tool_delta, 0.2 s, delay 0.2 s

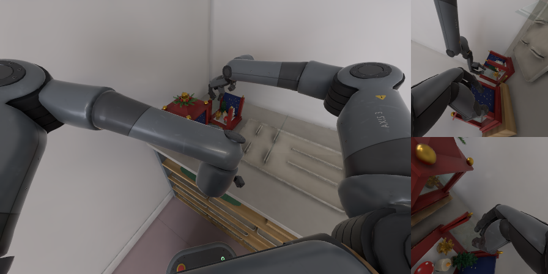R 58 380 650, 6 97 23, -87 -6 49, 14, tips 17 32 124, 25 62 125, 6 62 125, -13 41 60. L 10 371 335, -32 76 56, -34 46 -82, 17, tips 17 -23 124, 25 -69 125, 6 -44 75, -13 -40 67. Base. Camera 517, 0 72 69, 100 0 0

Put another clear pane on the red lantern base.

R496501485500500500501t500500500i500500500m500501500r500500505 L500500500500500500499t500500499i500500500m500500500r500501500 B500500500
